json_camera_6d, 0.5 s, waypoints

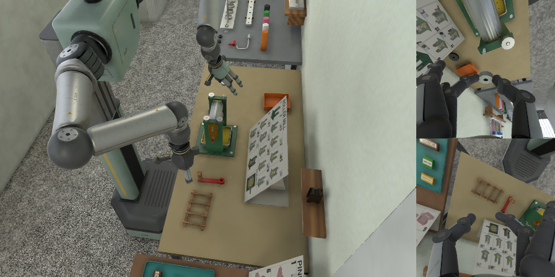R -79 125 1119, 5 62 78, -32 -73 60, 36, tips 0 -28 145, 23 102 129, 0 26 147, -23 102 129. L 70 -256 1421, 26 37 89, -78 -46 41, 22, tips 0 21 144, 23 -79 145, 0 -19 146, -23 -78 145. Base. Camera 1277, -5 -62 -78
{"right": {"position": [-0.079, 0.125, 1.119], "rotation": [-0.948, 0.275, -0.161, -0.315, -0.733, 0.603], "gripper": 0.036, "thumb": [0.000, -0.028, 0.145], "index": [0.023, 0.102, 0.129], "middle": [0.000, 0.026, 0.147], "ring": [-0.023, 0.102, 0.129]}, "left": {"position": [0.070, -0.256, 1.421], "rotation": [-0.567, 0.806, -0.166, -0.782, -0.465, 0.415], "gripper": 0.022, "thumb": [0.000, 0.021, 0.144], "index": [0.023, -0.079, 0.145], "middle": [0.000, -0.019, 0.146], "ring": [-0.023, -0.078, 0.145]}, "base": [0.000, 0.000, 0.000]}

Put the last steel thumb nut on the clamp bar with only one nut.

{"right": {"position": [-0.078, 0.125, 1.119], "rotation": [-0.948, 0.274, -0.162, -0.315, -0.733, 0.603], "gripper": 0.036, "thumb": [0.000, -0.028, 0.144], "index": [0.023, 0.102, 0.129], "middle": [0.000, 0.026, 0.146], "ring": [-0.023, 0.102, 0.130]}, "left": {"position": [0.079, -0.243, 1.424], "rotation": [-0.581, 0.798, -0.160, -0.772, -0.477, 0.420], "gripper": 0.007, "thumb": [0.000, 0.009, 0.140], "index": [0.023, -0.078, 0.145], "middle": [0.000, -0.001, 0.139], "ring": [-0.023, -0.078, 0.145]}, "base": [0.000, 0.000, 0.000]}
